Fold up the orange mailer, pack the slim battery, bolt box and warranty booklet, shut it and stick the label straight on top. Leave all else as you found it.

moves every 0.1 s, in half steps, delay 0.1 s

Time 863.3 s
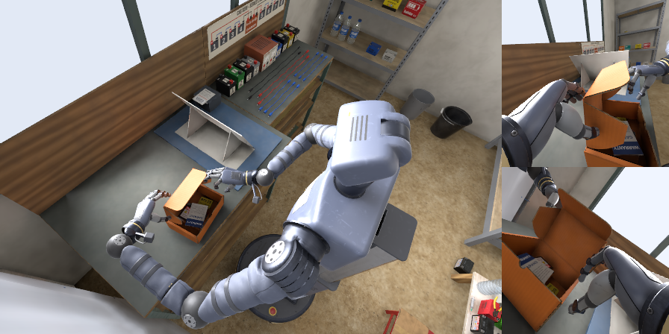C558 R487741376438579503421438504065t515488622i520538615m507597624r489606622l472603603e594709430 L444729345551574543515542410070t515496625i521410625m504410625r487410622l472408608e485708259

Ri500497496m497486501r498517493 Lt500497500
Ri499496495r502517491
Ri500496495m498494500r506514492 Lt501498499
Ri500497495m498493500r510507496
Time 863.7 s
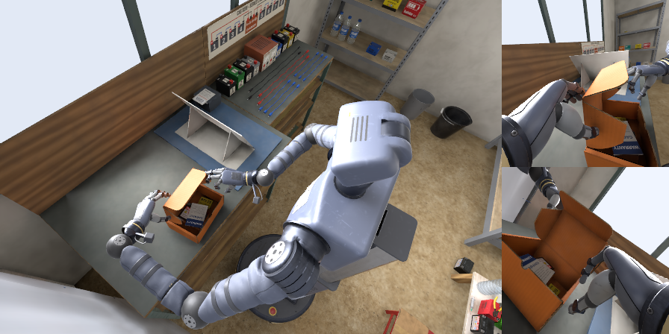C558 R487741375438579502421438503057t515488622i519535610m505584625r484622616l472603603e594708430 L444728345551574543515542410070t515495625i521410625m504410625r487410622l472408608e485708259

Ri500497495m498492499r512498501 Lt501499500
Ri500498495m499492499r512495502
Ri499498495m499495500r511497501
Ri499499495
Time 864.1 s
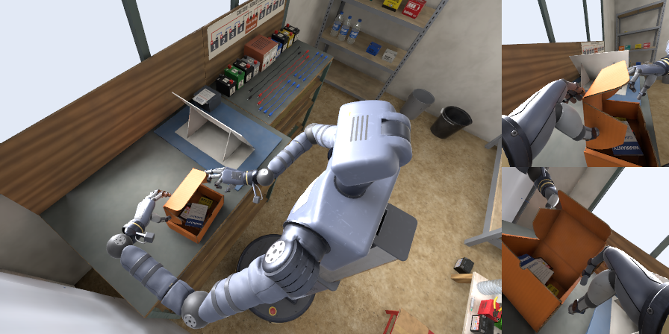C558 R487741376438578503422438504051t515488622i519532604m504577625r486622616l472603603e594709430 L444728345551574543514542410071t515497624i521410625m504410625r487410622l472408608e485708259

Ri500499495m498498501
Ri500499495m498497500
Ri500499495m498497500r510499500
Ri500499495m499498500r510499500
